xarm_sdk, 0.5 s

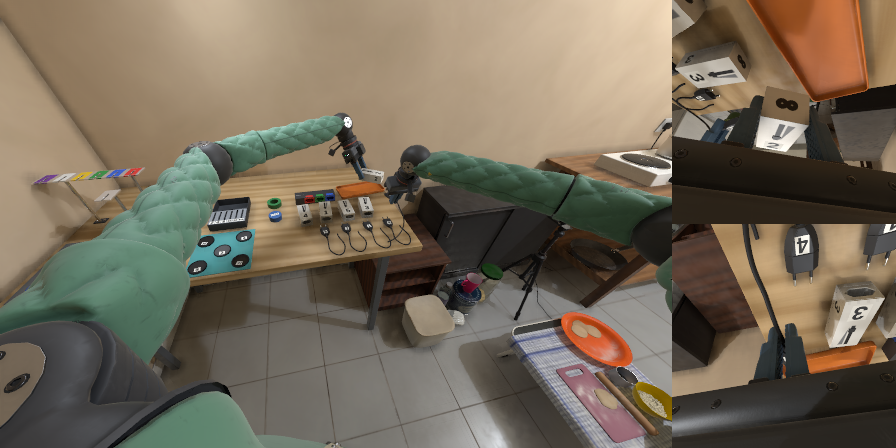R 885 110 72, 30 22 -93, -59 80 0, 5. L 986 264 107, 0 -49 -87, 100 -1 0, 44. Camera 145 36 546, 71 30 -64, 39 -92 0
right.set_servo_cartesian([885.5, 109.7, 72.2, 179.9, 22.0, -143.6])
right.set_gripper_position(41)
left.set_servo_cartesian([985.6, 264.4, 107.4, 179.8, 29.3, 89.2])
left.set_gripper_position(341)

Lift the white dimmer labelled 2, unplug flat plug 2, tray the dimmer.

right.set_servo_cartesian([895.1, 118.1, 33.5, 179.7, 18.6, -143.6])
right.set_gripper_position(7)
left.set_servo_cartesian([990.5, 301.8, 82.4, 179.6, 29.3, 110.9])
left.set_gripper_position(264)
